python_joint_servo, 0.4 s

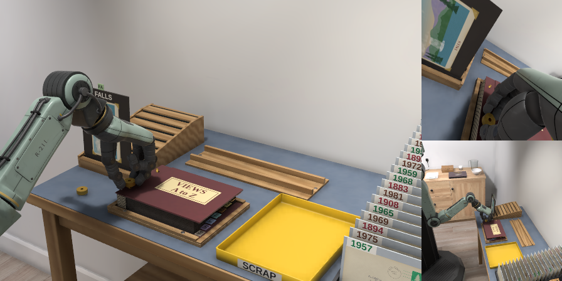R joints -49 1 124 -11 -89 15, 404 341 69, 0 0 -100, 86 50 0, 18, tips 20 37 148, 31 74 150, 8 74 150, -13 49 79. Torso joints 625. Base. Camera 394 -822 666, 14 90 -41, 99 -17 -2
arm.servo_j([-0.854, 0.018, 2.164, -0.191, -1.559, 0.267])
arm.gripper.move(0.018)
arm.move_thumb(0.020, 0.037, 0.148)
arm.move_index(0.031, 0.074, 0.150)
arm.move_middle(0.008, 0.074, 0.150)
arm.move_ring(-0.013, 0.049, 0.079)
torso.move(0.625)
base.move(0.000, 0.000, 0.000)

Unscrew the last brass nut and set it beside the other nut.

arm.servo_j([-0.854, 0.030, 2.181, -0.191, -1.587, 0.262])
arm.gripper.move(0.000)
arm.move_thumb(0.021, 0.050, 0.145)
arm.move_index(0.030, 0.067, 0.148)
arm.move_middle(0.007, 0.067, 0.147)
arm.move_ring(-0.013, 0.049, 0.073)
